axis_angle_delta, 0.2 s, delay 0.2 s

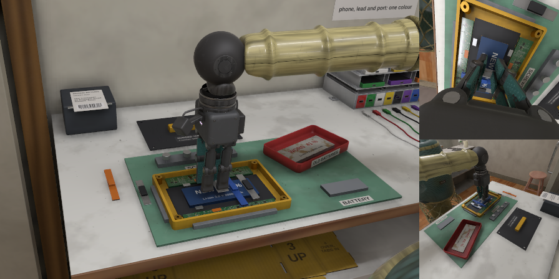R 634 24 50, 0 1 -100, 100 1 0, 19. Camera -30 285 513, 82 -31 -47, -33 -94 5

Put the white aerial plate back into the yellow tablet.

position: -0.3 -0.3 -1.2; rotation: -0.28 0.96 0.05 0.3; gripper: 1.1
